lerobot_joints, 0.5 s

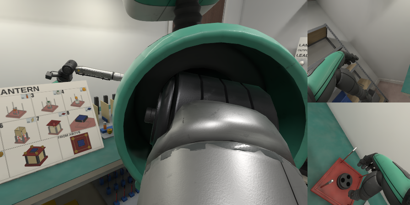R joints 68 54 -47 74 -129 67 -153, 655 -415 117, 0 -1 -100, 97 -24 0, 72, tips 15 3 124, 21 90 126, 4 90 125, -12 91 122, -27 91 108. L joints 17 71 15 119 48 -50 31, 568 385 334, 64 1 -77, -77 0 -64, 96, tips 15 12 123, 21 -106 124, 4 -106 125, -13 -107 122, -28 -104 102. Torso joints 225. Base. Camera 94 387 416, 7 -95 -30, -100 -9 4
{"right_j1.pos": 67.7, "right_j2.pos": 53.7, "right_j3.pos": -47.4, "right_j4.pos": 74.5, "right_j5.pos": -128.8, "right_j6.pos": 67.3, "right_j7.pos": -152.5, "right_grip.pos": 75, "right_thumb_x.pos": 15.0, "right_thumb_y.pos": 3.5, "right_thumb_z.pos": 124.1, "right_index_x.pos": 21.0, "right_index_y.pos": 90.0, "right_index_z.pos": 125.6, "right_middle_x.pos": 4.0, "right_middle_y.pos": 90.1, "right_middle_z.pos": 125.3, "right_ring_x.pos": -12.5, "right_ring_y.pos": 91.0, "right_ring_z.pos": 121.7, "right_little_x.pos": -27.3, "right_little_y.pos": 91.5, "right_little_z.pos": 108.4, "left_j1.pos": 16.7, "left_j2.pos": 70.5, "left_j3.pos": 15.4, "left_j4.pos": 119.4, "left_j5.pos": 48.5, "left_j6.pos": -50.1, "left_j7.pos": 30.5, "left_grip.pos": 100, "left_thumb_x.pos": 15.0, "left_thumb_y.pos": 12.0, "left_thumb_z.pos": 123.1, "left_index_x.pos": 21.1, "left_index_y.pos": -105.7, "left_index_z.pos": 124.2, "left_middle_x.pos": 4.0, "left_middle_y.pos": -106.2, "left_middle_z.pos": 125.3, "left_ring_x.pos": -12.5, "left_ring_y.pos": -106.9, "left_ring_z.pos": 121.6, "left_little_x.pos": -28.2, "left_little_y.pos": -104.4, "left_little_z.pos": 102.2, "t1.pos": 224.7, "forward.pos": 0.0, "left.pos": 0.0, "turn_left.pos": 0.0}

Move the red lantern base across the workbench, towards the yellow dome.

{"right_j1.pos": 63.1, "right_j2.pos": 52.4, "right_j3.pos": -49.4, "right_j4.pos": 72.2, "right_j5.pos": -130.6, "right_j6.pos": 60.7, "right_j7.pos": -150.9, "right_grip.pos": 75, "right_thumb_x.pos": 15.2, "right_thumb_y.pos": 2.9, "right_thumb_z.pos": 124.9, "right_index_x.pos": 21.0, "right_index_y.pos": 90.0, "right_index_z.pos": 125.6, "right_middle_x.pos": 4.0, "right_middle_y.pos": 90.8, "right_middle_z.pos": 125.3, "right_ring_x.pos": -12.5, "right_ring_y.pos": 90.4, "right_ring_z.pos": 121.7, "right_little_x.pos": -27.1, "right_little_y.pos": 92.6, "right_little_z.pos": 107.8, "left_j1.pos": 16.7, "left_j2.pos": 70.5, "left_j3.pos": 15.4, "left_j4.pos": 119.4, "left_j5.pos": 48.5, "left_j6.pos": -50.1, "left_j7.pos": 30.5, "left_grip.pos": 100, "left_thumb_x.pos": 15.0, "left_thumb_y.pos": 12.0, "left_thumb_z.pos": 123.1, "left_index_x.pos": 21.1, "left_index_y.pos": -105.6, "left_index_z.pos": 124.2, "left_middle_x.pos": 4.0, "left_middle_y.pos": -106.2, "left_middle_z.pos": 125.3, "left_ring_x.pos": -12.6, "left_ring_y.pos": -106.9, "left_ring_z.pos": 121.5, "left_little_x.pos": -28.2, "left_little_y.pos": -104.4, "left_little_z.pos": 102.2, "t1.pos": 224.6, "forward.pos": 0.0, "left.pos": 0.0, "turn_left.pos": 0.0}
